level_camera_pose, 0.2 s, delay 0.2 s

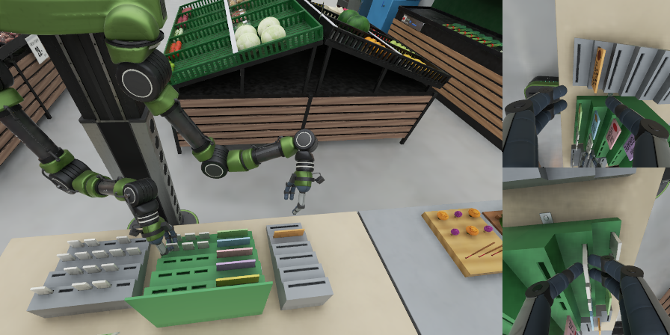R -241 802 376, 26 97 2, -13 2 99, 6, tips 0 -12 145, 12 11 147, -12 11 147. L 190 713 506, -15 97 -19, 14 -17 -98, 56, tips 0 37 145, 12 -36 147, -12 -35 146. Base. Camera 1730, 4 72 69, 100 -5 0
R440701344526597502487502599006t500500500i500500500m500500500 L547678377485597481514483402056t500500500i500500500m500500500 B500500500

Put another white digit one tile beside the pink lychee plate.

R428692341526597500488503599017t500495500i500506500m500506500
